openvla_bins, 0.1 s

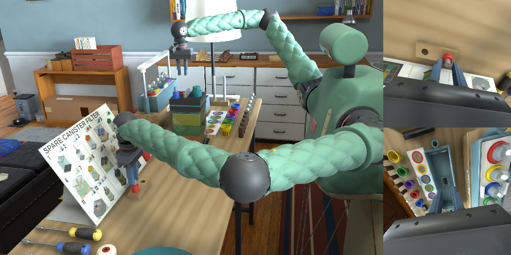R -45 -276 1784, 5 92 39, -97 -5 24, 22. L -205 182 1256, 6 92 39, -27 39 -88, 26. Base. Camera 717, -5 -92 -39

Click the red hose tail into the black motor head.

128 128 128 128 128 128 50 128 130 129 128 128 128 59 128 128 128
